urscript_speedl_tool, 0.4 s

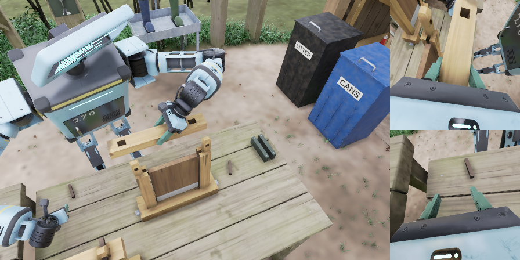R -596 1002 374, -34 70 63, 88 0 48, 71. L -143 697 541, -63 73 -25, -37 0 93, 56. Base. Camera 1071, -1 78 63, 100 1 0

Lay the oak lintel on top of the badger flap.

speedl(in_tool([0.000, 0.000, 0.000, 0.00, 0.00, 0.00]), a=5) # right
rq_move(91) # right
speedl(in_tool([0.055, -0.038, -0.123, 0.00, 0.00, 0.00]), a=5) # left
rq_move(149) # left
set_base([0.000, 0.000, 0.000])
